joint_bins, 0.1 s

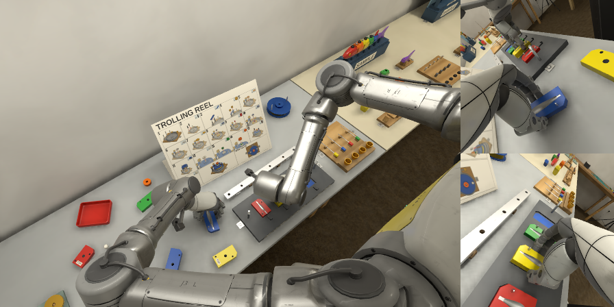R joints 75 14 -111 108 74 -92 -154, 431 -23 35, 4 7 -100, 2 -100 -6, 34, tips 14 25 134, 26 76 135, 7 76 135, -11 47 60. L joints 54 56 -84 97 109 -44 -75, 518 217 19, 0 0 -100, 28 96 0, 35, tips 14 -24 133, 26 -75 135, 7 -75 135, -11 -47 60. Torso joints 866. Base. Camera 157 392 952, 47 -35 -81, -60 -80 -1

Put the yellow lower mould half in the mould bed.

128 124 128 123 133 125 125 48 128 128 128 128 128 128 128 128 128 128 128 128 128 128 128 128 128 128 128 49 128 128 128 128 128 128 128 128 128 128 128 128 128 128 128 128
